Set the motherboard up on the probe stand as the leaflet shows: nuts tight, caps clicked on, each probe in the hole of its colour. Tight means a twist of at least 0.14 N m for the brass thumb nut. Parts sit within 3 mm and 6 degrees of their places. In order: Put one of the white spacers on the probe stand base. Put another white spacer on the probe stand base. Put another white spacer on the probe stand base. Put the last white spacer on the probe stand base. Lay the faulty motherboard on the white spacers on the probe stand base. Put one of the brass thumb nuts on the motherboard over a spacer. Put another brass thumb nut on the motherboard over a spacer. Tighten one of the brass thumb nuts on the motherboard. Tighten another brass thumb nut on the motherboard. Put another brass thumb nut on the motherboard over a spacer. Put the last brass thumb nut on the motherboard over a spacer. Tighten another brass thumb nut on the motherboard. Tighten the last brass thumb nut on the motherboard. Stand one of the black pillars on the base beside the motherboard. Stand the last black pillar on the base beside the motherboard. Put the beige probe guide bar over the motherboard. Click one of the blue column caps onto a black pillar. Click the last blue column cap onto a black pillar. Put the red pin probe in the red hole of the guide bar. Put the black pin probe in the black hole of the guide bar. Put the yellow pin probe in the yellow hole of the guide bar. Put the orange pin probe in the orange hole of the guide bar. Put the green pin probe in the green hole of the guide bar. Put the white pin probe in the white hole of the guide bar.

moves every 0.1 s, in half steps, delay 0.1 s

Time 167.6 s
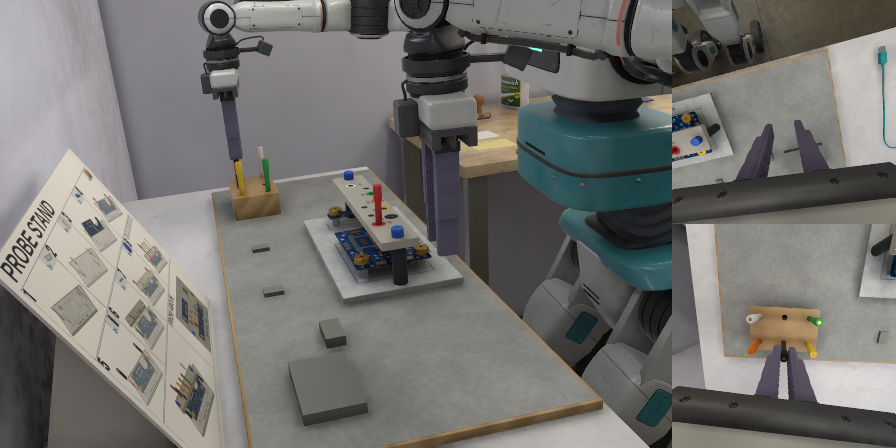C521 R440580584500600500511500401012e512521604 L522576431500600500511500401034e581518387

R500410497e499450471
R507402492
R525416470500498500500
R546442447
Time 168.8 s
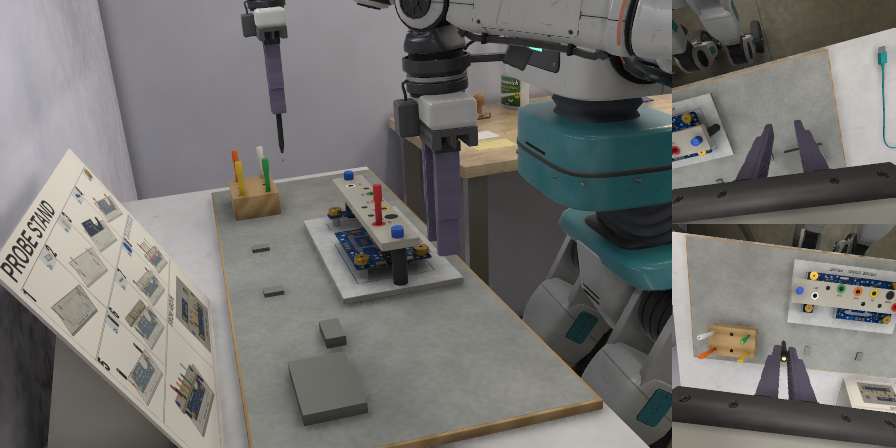C521 R471556546500600500518500402012e515508604 L521576431500600500511500401034e581518387

R569502418499494498500e494488468
R569500418499494498500
R569500418500496500500
R569500418500496500500
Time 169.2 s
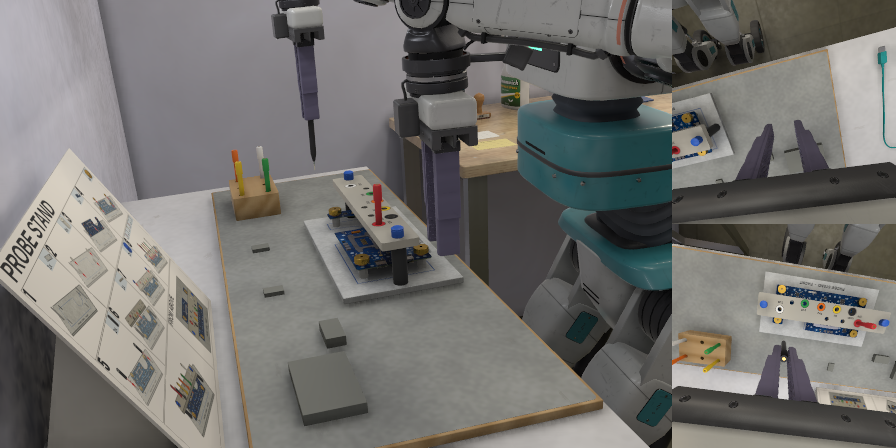C521 R486557528499600501522501402012e514506596 L521576431500600500511500401034e581518387

R569500418499494498500
R569500418499494498500e499486441
R569500418499496498500
R566502420499496498500
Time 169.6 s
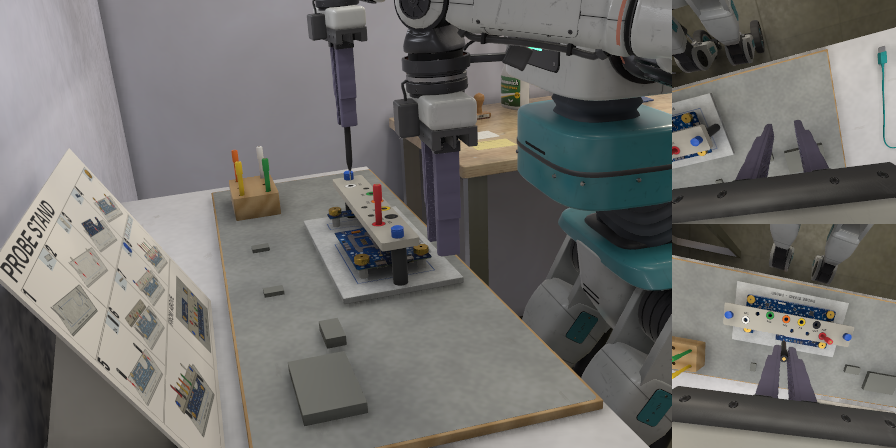C521 R501557510500600501526501403012e513503582 L521576431500600500511500401034e581518387

R557518432499496498500
R544534445498496501500
R525542467
R511540487
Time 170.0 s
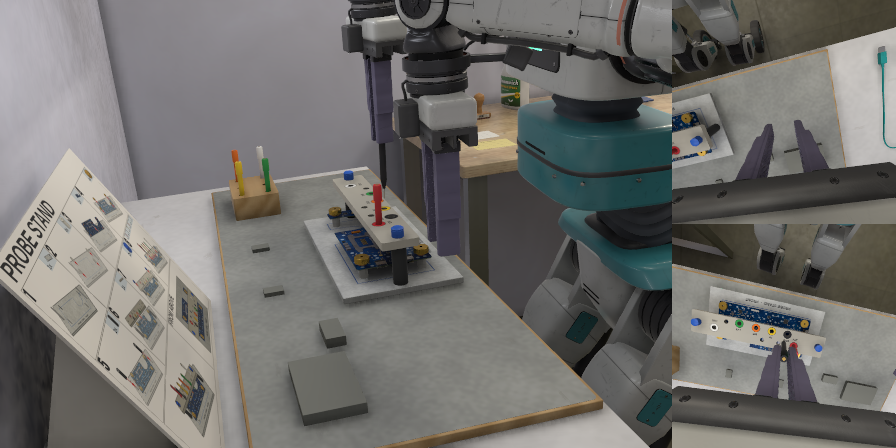C521 R511563498499600500528501404012e513505572 L522576431500600500511500401034e581518387

R503526498499500498500
hold
hold
hold
R500512500
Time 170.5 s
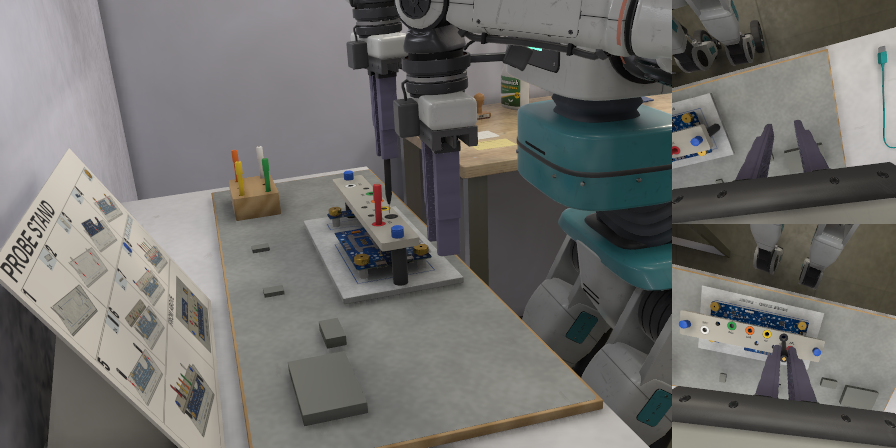C521 R511566497500600500528500404012e512507572 L521576431500600500511500401034e581518387

R501526502
R501536502e497510502
R500540500
R500540500
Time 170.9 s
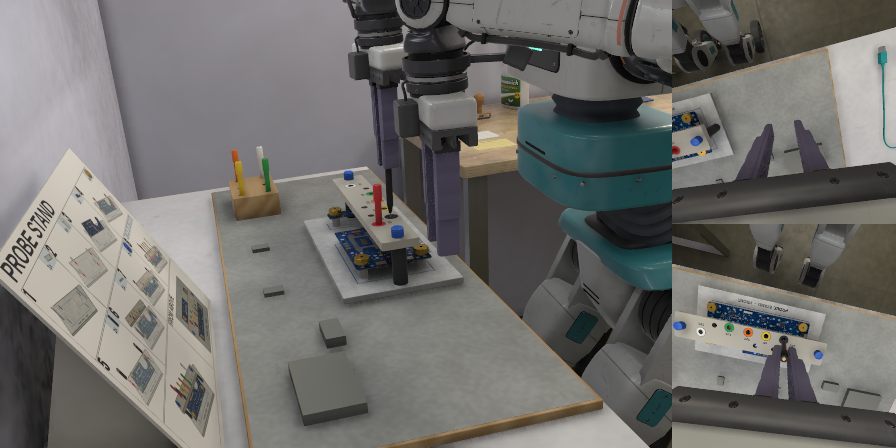C521 R511572498500600500528500404012e512510573 L521576431500600500511500401034e581518387

R500540500
R500530500
R500520500
R500510500
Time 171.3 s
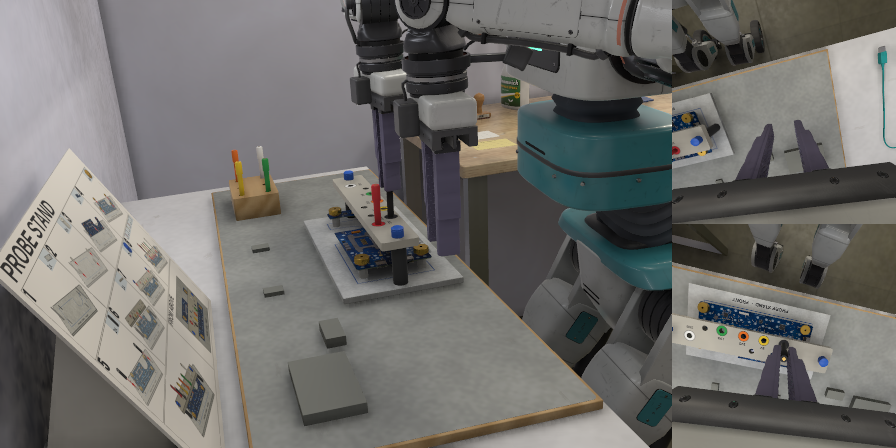C521 R511579498500600500528500404012e511513573 L521576431500600500511500401034e581518387

hold
hold
R500500500500500500514
hold
hold
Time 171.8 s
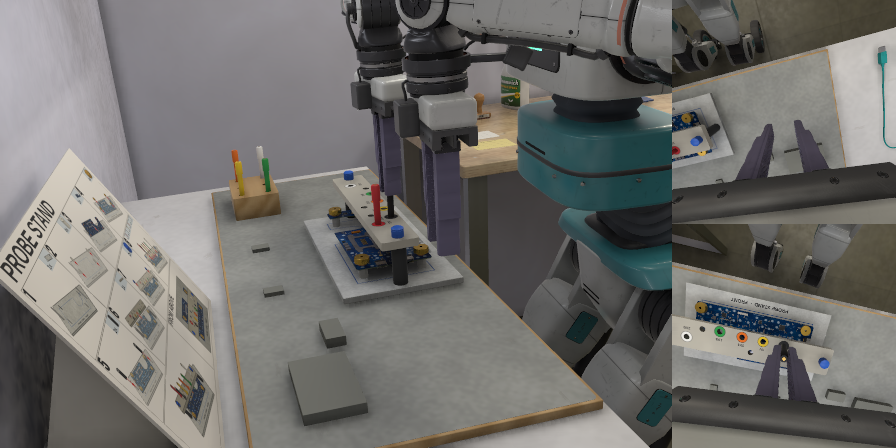C521 R511580498500600500528500404012e511513573 L521576431500600500511500401034e581518387

hold
hold
hold
R500486500
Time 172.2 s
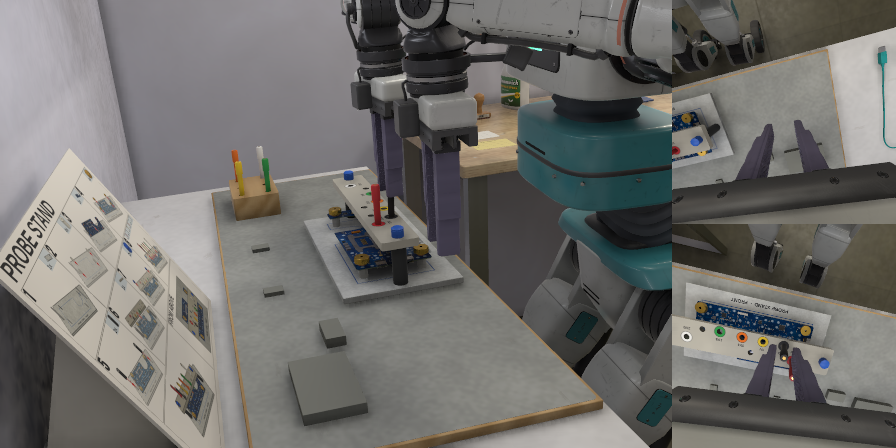C521 R511580498500600500528500404026e511513573 L521576431500600500511500401034e581518387

R500458500
R485442516
R460444544500502500500
R435462570500506500500e500486562
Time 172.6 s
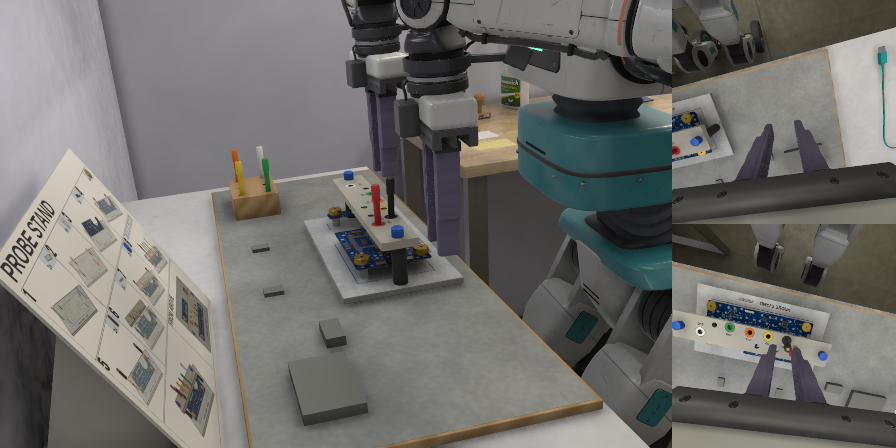C521 R507570502500600500528500404026e511509577 L522576431500600500511500401034e581518387

R421484585500506500500e500496572
R414498592500506500500e501506573
R412500594500506500500
R412500594502506499500
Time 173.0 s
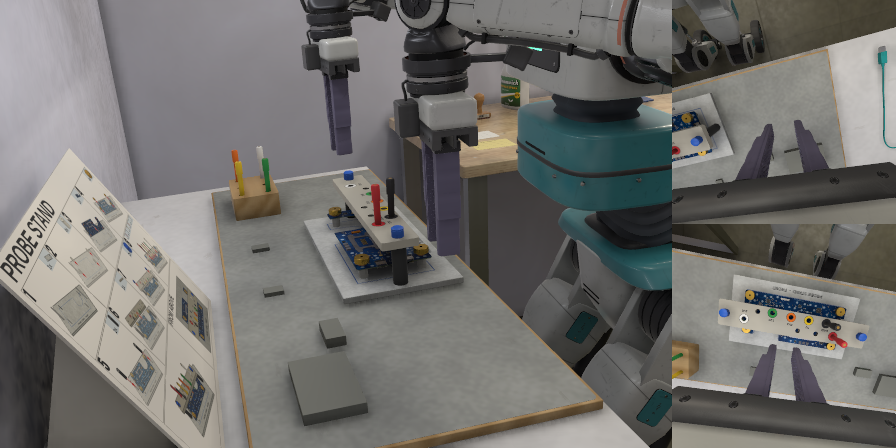C521 R489568522500600499523499403026e512510593 L521576431500600500511500401034e581518387

R412502594503506500500
R412502594501506502500
R412500594501508502500e509504536
R412500594501508502500e506498522
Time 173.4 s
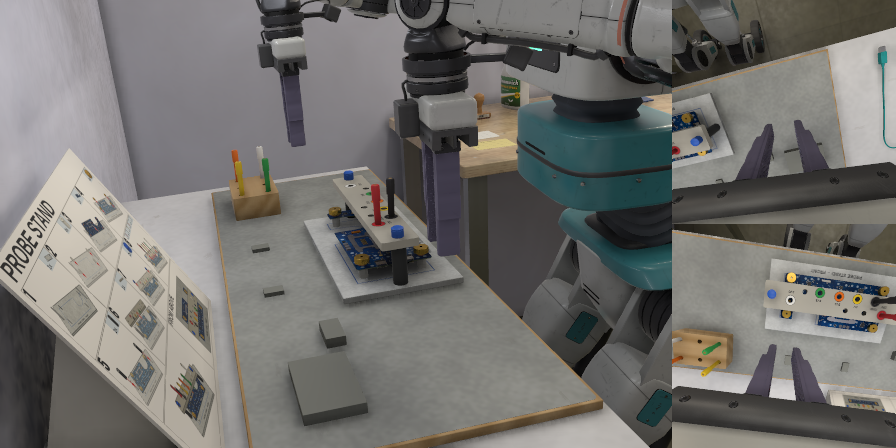C521 R470568543501600499518499402026e514513603 L521576431500600500511500401034e581518387

R413498591501506502500
R413500591501506502500
R413504591501506502500
R423518581501506502500
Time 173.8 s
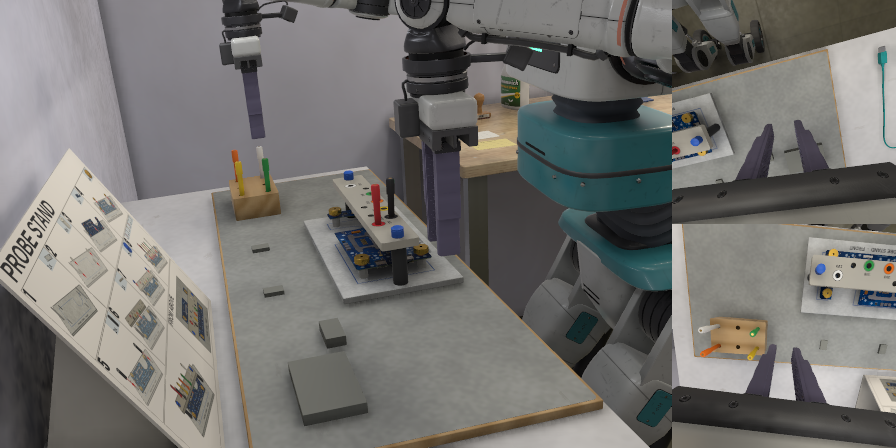C521 R451568563501600499513499401026e513514603 L521576431500600500511500401034e581518387

R442540560
R463554537502502503500
R482554516
R494540505
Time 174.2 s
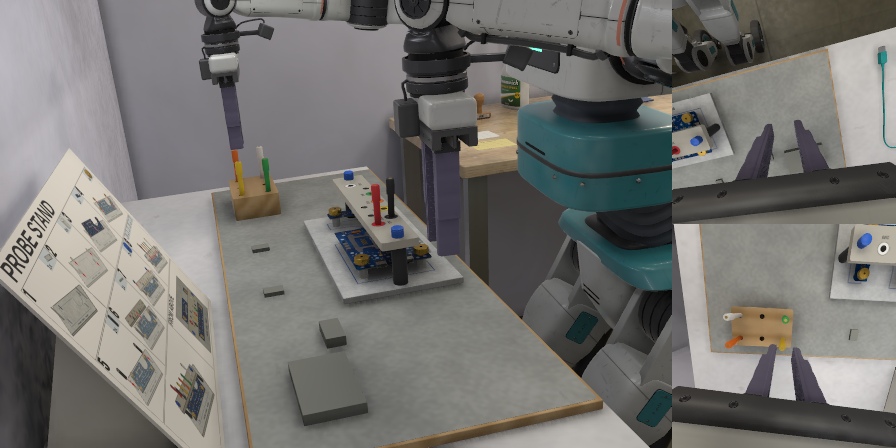C521 R443578573500600500511500401026e512519601 L521576431500600500511500401034e581518387

hold
hold
hold
hold
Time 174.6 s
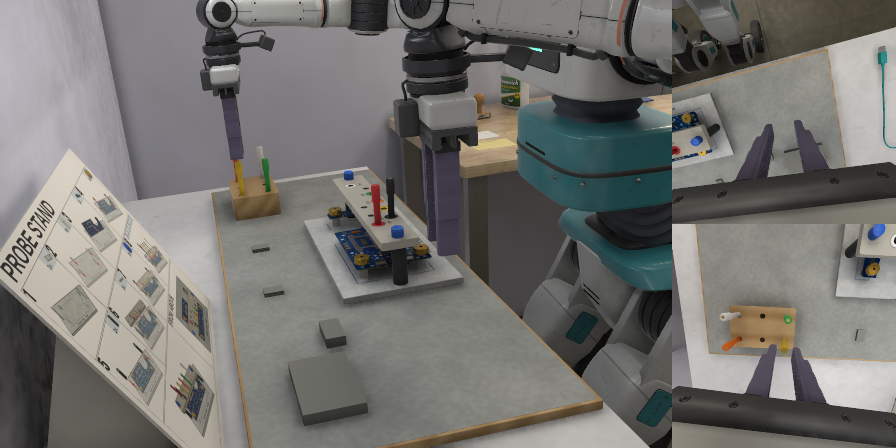C521 R443580573500600500511500401026e512520602 L521576431500600500511500401034e581518387

R499518498
R500534500e497510502
R501540502e500512507
R500532500
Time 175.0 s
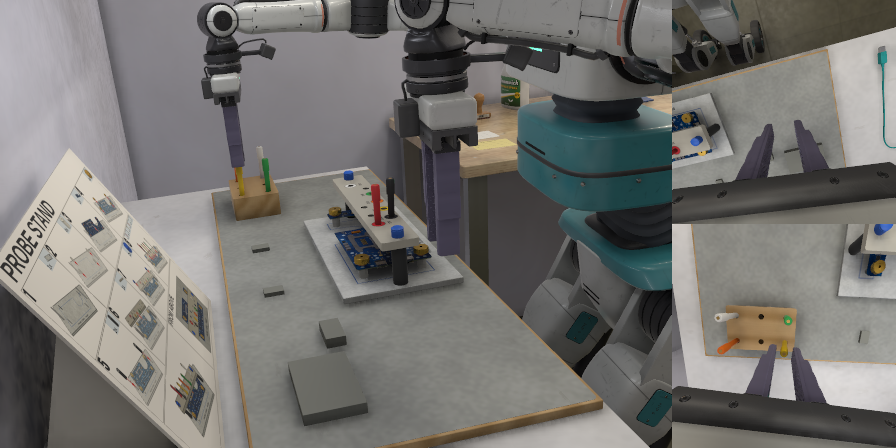C521 R442586573500600500511500401026e512522602 L521576431500600500511500401034e581518387

R500518500
hold
R500500500
hold
R500500500500500500475
hold
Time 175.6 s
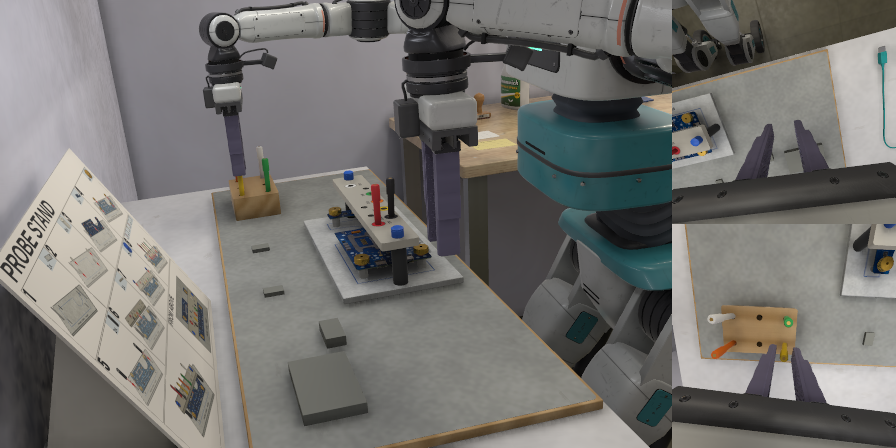C521 R442588573500600500511500401026e512524603 L521576431500600500511500401034e581518387

hold
hold
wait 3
R500500503
hold
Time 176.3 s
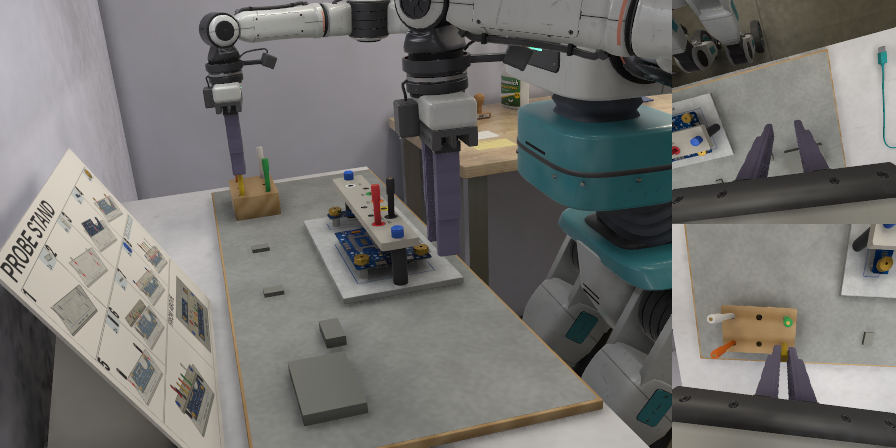C521 R442588573500600500512500401012e512524603 L521576431500600500511500401034e581518387

hold
R500478503
R500456503
R500436503
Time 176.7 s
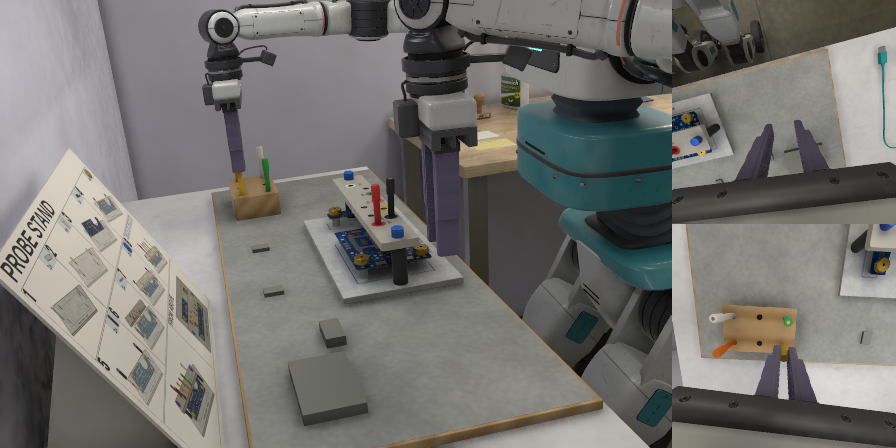C521 R442584573500600500512500401012e512522602 L521576431500600500511500401034e581518387

R501428502
R504416495499500498500
R512412486
R536434464e509464506
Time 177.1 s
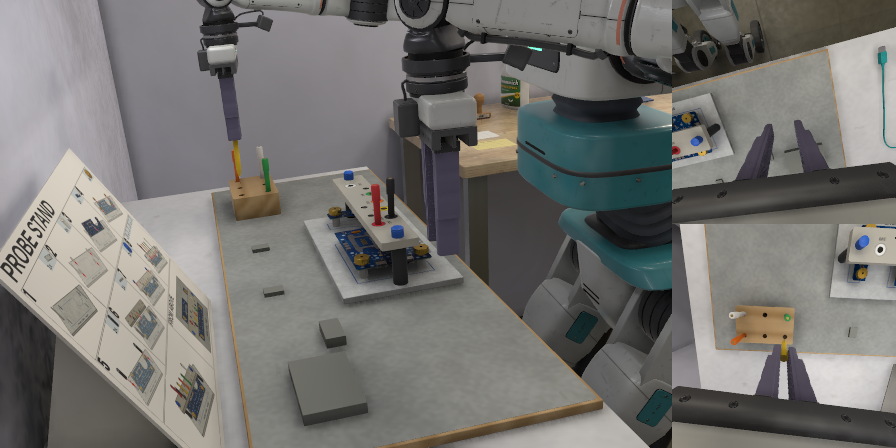C521 R443566572500600500511500401011e512514599 L521576431500600500511500401034e581518387

R558466443e514472527
R571488434e511488529
R574498429e507498520
R576500427
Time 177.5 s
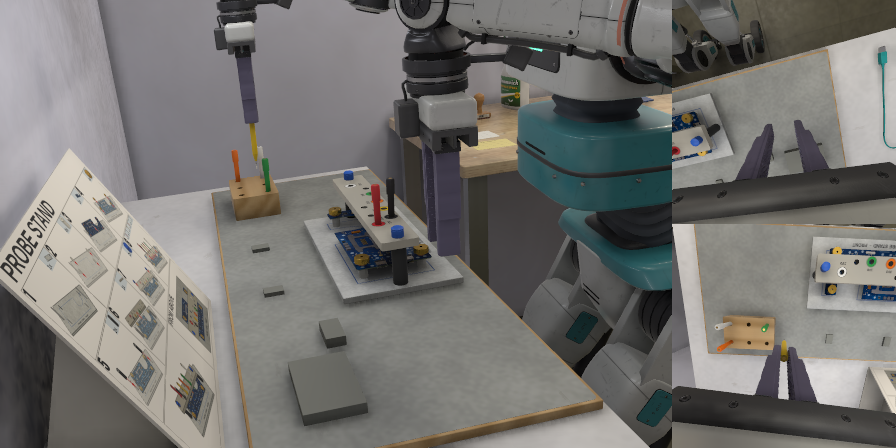C521 R457562558499600501511501401011e515510605 L521576431500600500511500401034e581518387

R576500427
R576500427
R575502426
R575502426e496488478
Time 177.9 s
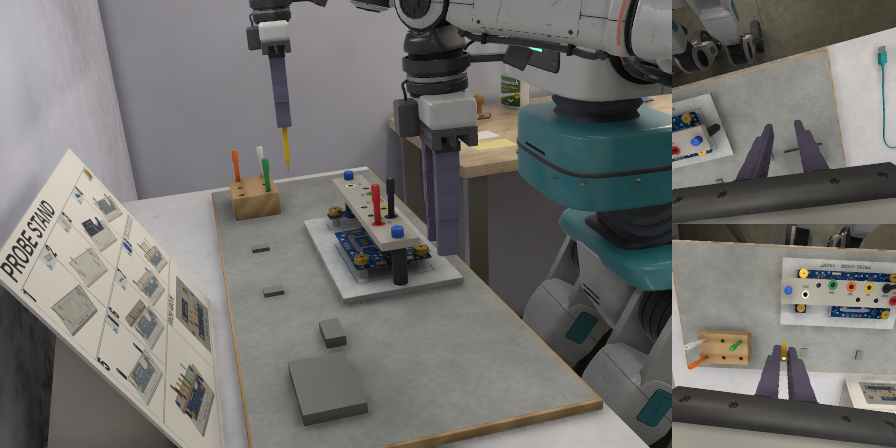C521 R473562542499600500511501401011e515510604 L521576431500600500511500401034e581518387

R575502426
R574500429
R574500429
R573500430
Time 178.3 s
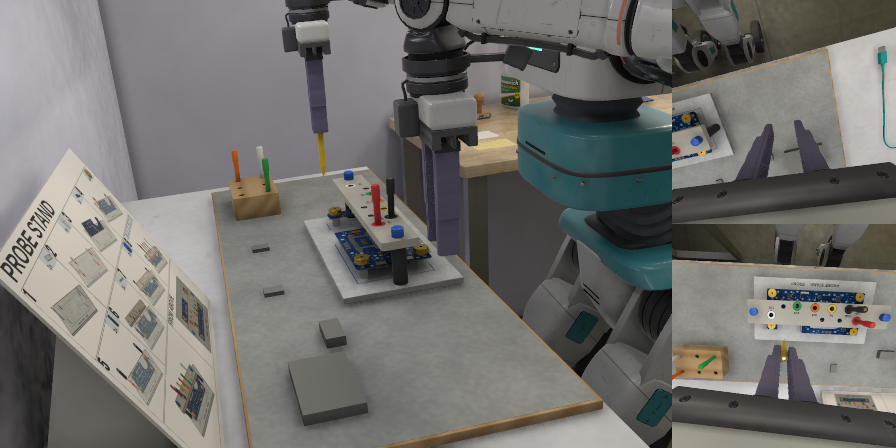C521 R490562526500600500511500401011e513507596 L521576431500600500511500401034e581518387

R573500430
R573500430
R568504433e501486447
R549516452
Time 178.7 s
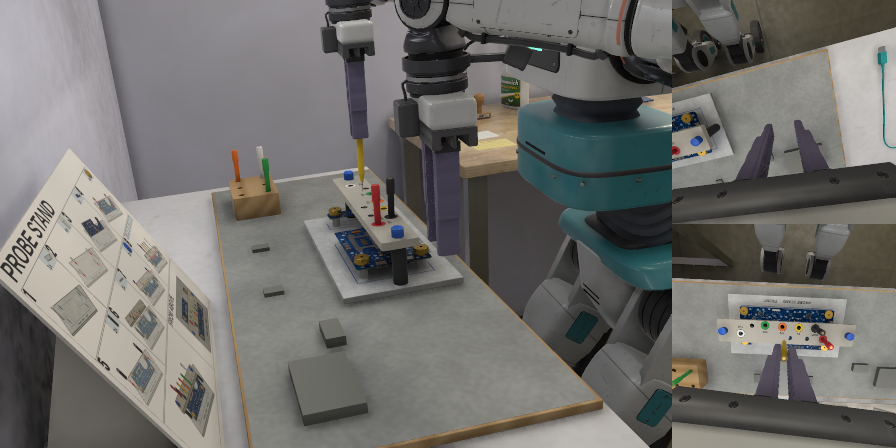C521 R505562511500600500511500401011e513505585 L522576431500600500511500401034e581518387

R527528476
R509520491
R502508496
R502500499
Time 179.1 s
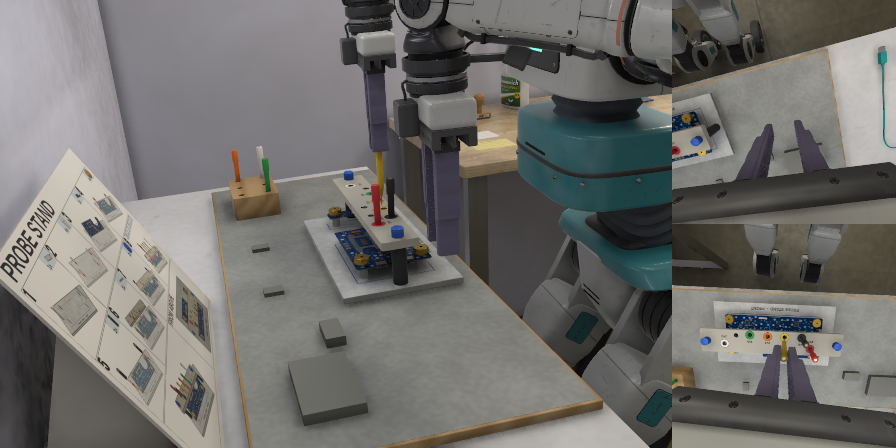C521 R509566508500600500511500401011e512506582 L521576431500600500511500401034e581518387

hold
R498502501
R501512502
R503524500
R503534500
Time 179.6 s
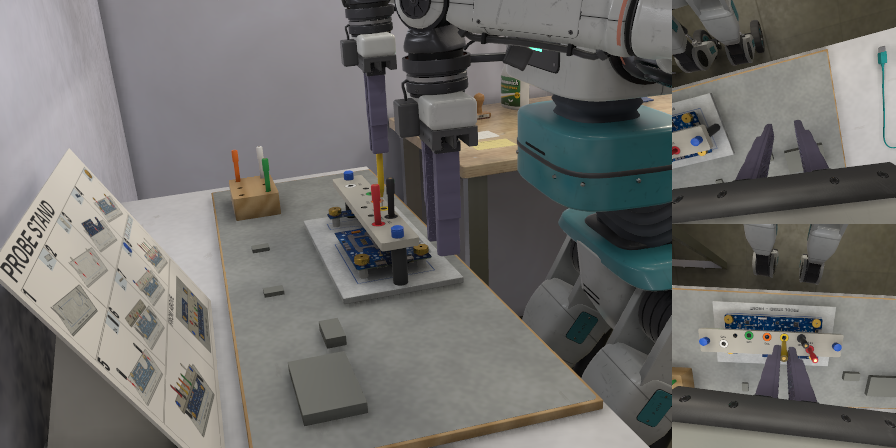C521 R509568508500600500511500401011e512507583 L521576431500600500511500401034e581518387

R500540500
R498542501
R500538500
R500530500
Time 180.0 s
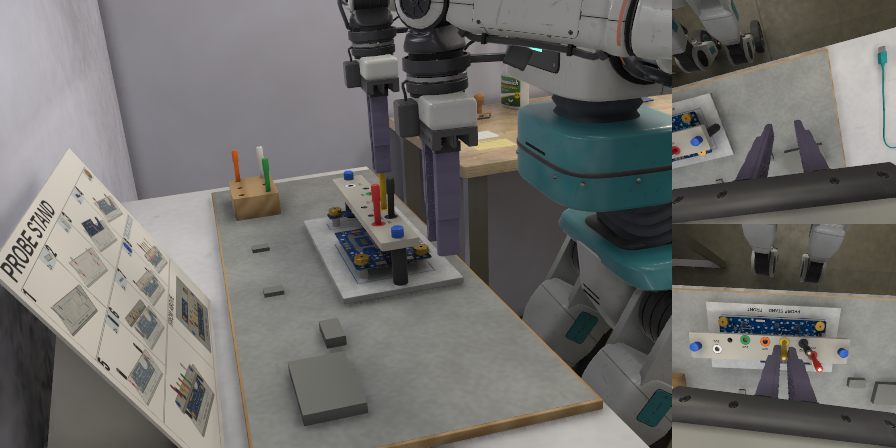C521 R509576508500600500511500401011e511512583 L521576431500600500511500401034e581518387

R500522500
hold
hold
hold
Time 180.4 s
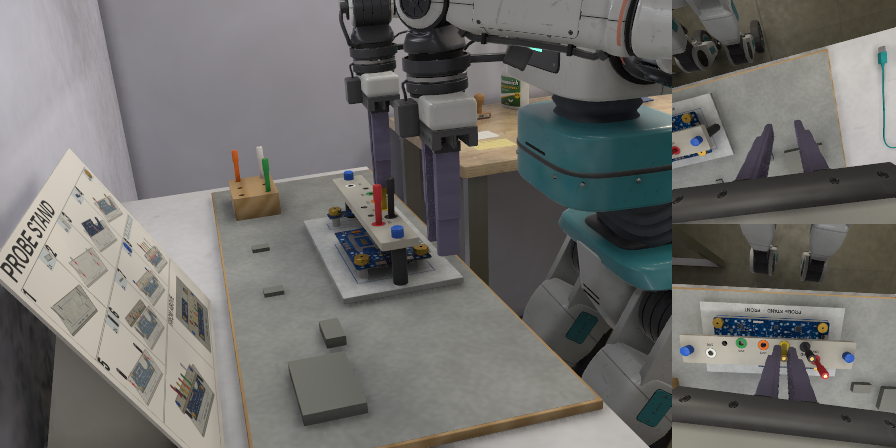C521 R509580508500600500511500401011e510513583 L521576431500600500511500401034e581518387

R500500500500500500514
hold
hold
hold
hold
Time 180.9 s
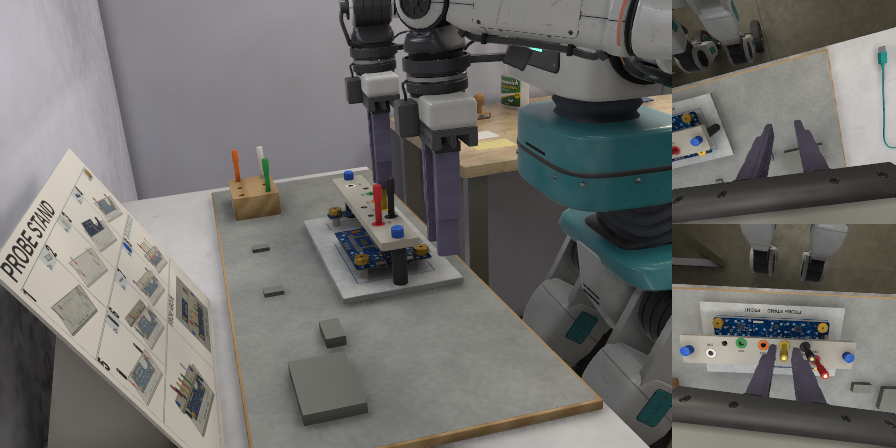C521 R509580508500600500511500401025e510513583 L521576431500600500511500401034e581518387

hold
R500486500
R500458500
R484444519e507470517
R456452552e509476546
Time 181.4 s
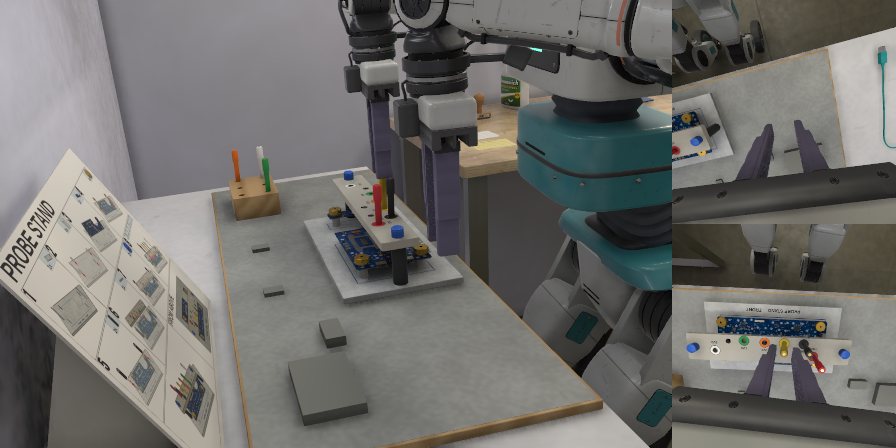C521 R508573509500600500511500401025e511509584 L522576431500600500511500401034e581518387

R434470580e508494569
R425488594e508508576
R420498598e511514576
R417502600e513512565
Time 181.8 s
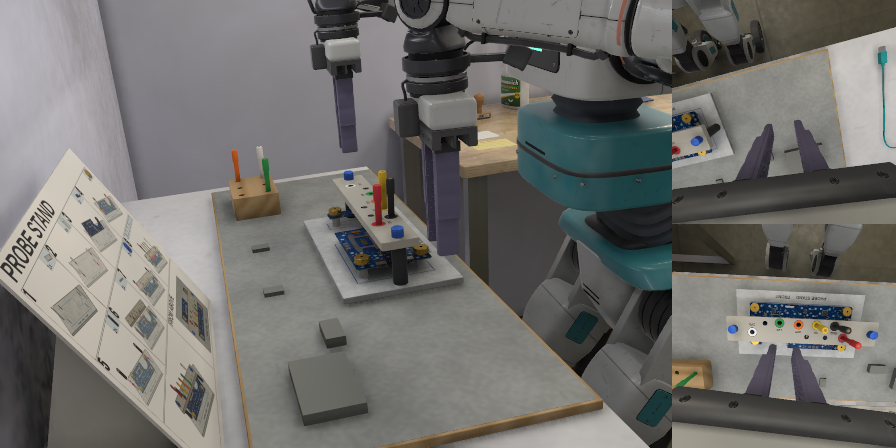C521 R492569529500600499511499401025e513510601 L521576431500600500511500401034e581518387

R417502600
R419500599
R420500600
R419500599
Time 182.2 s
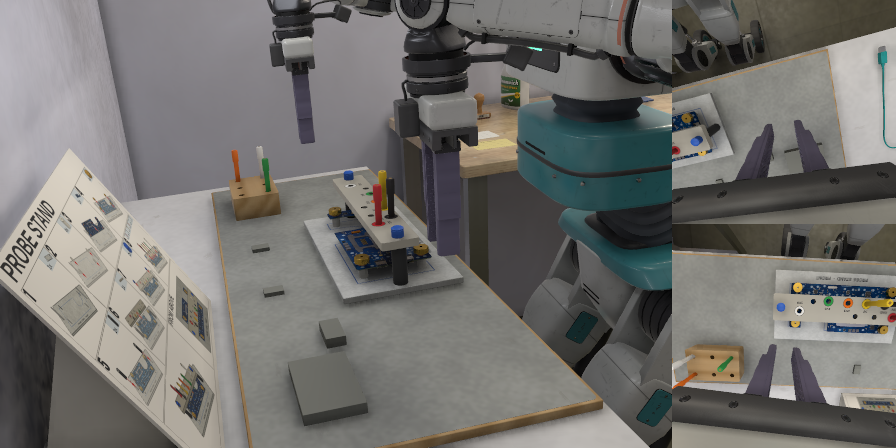C521 R475569551501600499511499401025e517513612 L521576431500600500511500401034e581518387

R417500600e508506521
R419500599e507500512
R419500599e501500502
R417500597e493502488
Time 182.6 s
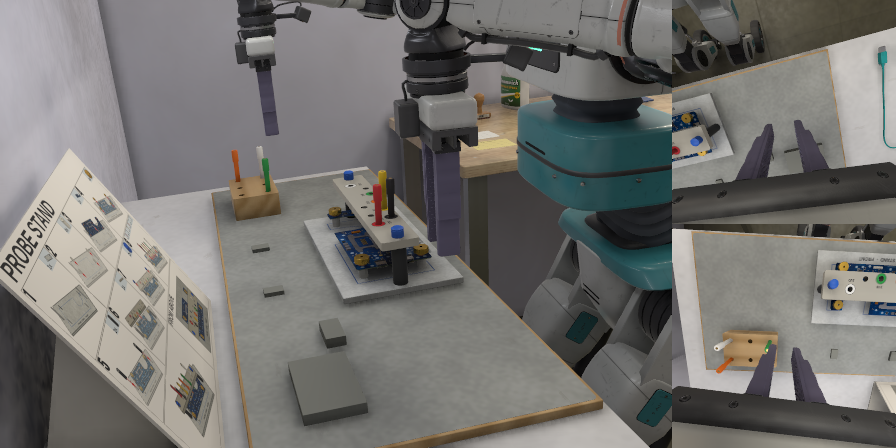C521 R457569573501600499511499401025e518514615 L522576431500600500511500401034e581518387

R423500591e490502475
R433500578e488500467
R441500565
R450512554
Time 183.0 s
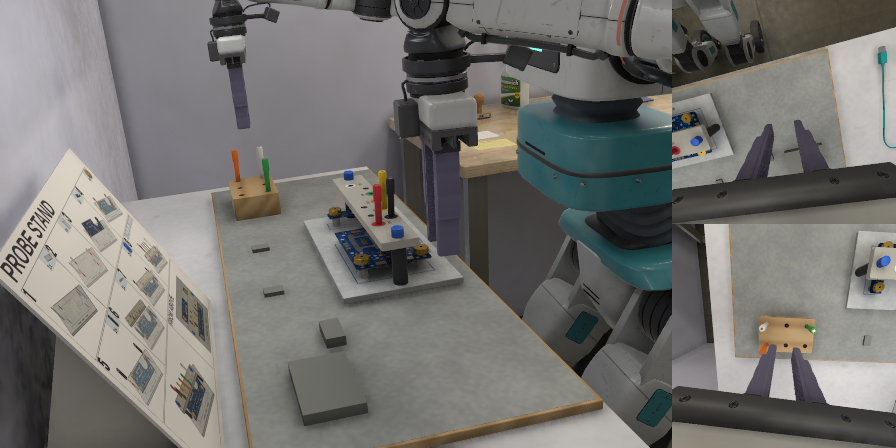C521 R443569591501600499511499401025e514515607 L522576431500600500511500401034e581518387

R462536540
R476550525
R487550509
R496536501
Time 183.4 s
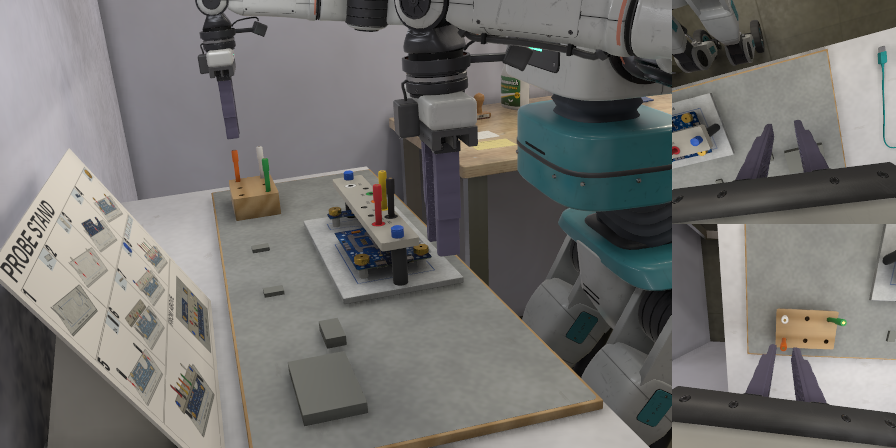C521 R437578598501600500511500401025e512520601 L521576431500600500511500401034e581518387

R498516497
hold
hold
hold
